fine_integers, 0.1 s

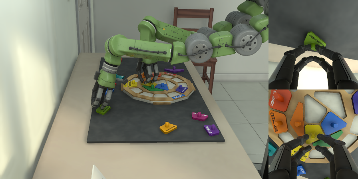R 582 55 54, 0 0 -100, -70 71 0, 21, tips 18 -19 146, 18 19 146, -18 13 145, -18 -13 145. L 749 314 40, 29 14 -95, -44 90 0, 8, tips 19 11 146, 18 -13 146, -18 -5 144, -18 6 144. Base. Camera 430 1423 632, 14 -90 -42, -99 -16 2
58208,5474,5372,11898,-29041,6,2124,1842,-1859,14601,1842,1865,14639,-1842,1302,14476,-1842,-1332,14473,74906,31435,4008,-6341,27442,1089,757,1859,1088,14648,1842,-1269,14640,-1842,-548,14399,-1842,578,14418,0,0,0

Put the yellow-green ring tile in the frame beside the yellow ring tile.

58236,5401,6965,11896,-29039,12,2653,1842,-2109,14673,1842,2151,14641,-1842,2102,14576,-1842,-1981,14601,74878,31286,4763,-6341,27440,1087,0,1859,-40,14061,1842,417,13853,-1842,530,13858,-1842,-506,13877,10,3,-1
